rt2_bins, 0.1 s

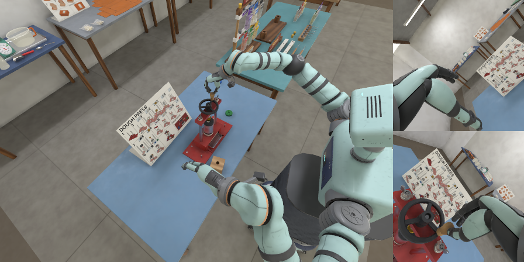R 677 -137 381, 0 0 -100, 100 5 0, 13, tips 13 27 105, 18 53 105, 3 52 105. L 547 313 500, 40 -9 -91, -89 19 -41, 81, tips 13 10 103, 18 -89 104, 3 -89 105. Base. Camera 459 478 1019, 26 -49 -83, -92 -40 -5

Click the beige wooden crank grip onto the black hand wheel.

0 128 128 128 128 128 128 244 128 129 128 128 127 128 128 127 128 128 128 128 128 128 128 0 128 128 128 128 128 128 128 128 128 128 128 128
